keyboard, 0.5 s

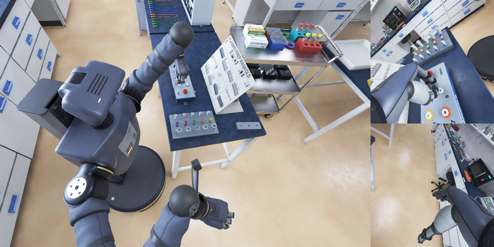R 144 628 38, 0 100 0, 98 0 -18, 96, tips 15 -12 123, 21 106 124, 4 106 125, -13 107 122, -28 104 102. L 35 766 760, 0 100 0, -41 0 91, 4, tips 15 -36 124, 24 -54 126, 6 -57 125, -10 -43 56, -22 -42 51. Base. Camera 1663, 8 86 51, 100 -9 0

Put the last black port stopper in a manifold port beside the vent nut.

L> d1 f18 x4
